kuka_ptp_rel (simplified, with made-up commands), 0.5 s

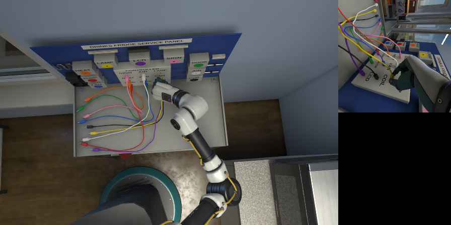R joints 9 50 111 70 -54 -79, 540 -356 223, 75 -15 -64, 22 97 3, 1, tips 17 36 125, 16 59 126, 7 45 62, -10 43 55, -22 42 50. Torso joints 440. Base. Camera 236 -290 1270, 17 -6 -98, -32 -95 0

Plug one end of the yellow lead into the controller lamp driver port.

PTP_REL {A1 2.58, A2 -1.22, A3 -3.28, A4 2.44, A5 -1.33, A6 -4.89}
GRIP(0.0)
